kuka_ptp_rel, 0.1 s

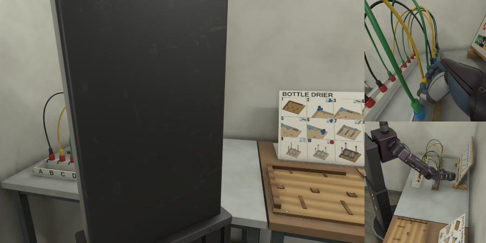R joints 39 36 -52 43 128 -76 -49, 455 -167 89, -51 64 -58, 75 65 6, 2, tips 17 28 90, 15 48 92, 6 38 53, -9 36 47, -18 35 43. Torso joints 792. Base. Camera -447 138 420, 83 -48 -27, -50 -86 -1

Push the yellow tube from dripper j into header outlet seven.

PTP_REL {A1 -0.02, A2 -0.01, A3 -0.01, A4 0.05, A5 -0.02, A6 0.06, A7 0.02}
GRIP(5.5)
SET_thumb({thumb_x 0.0, thumb_y -2.2, thumb_z 0.1})
SET_index({index_x 0.0, index_y 2.0, index_z 0.1})
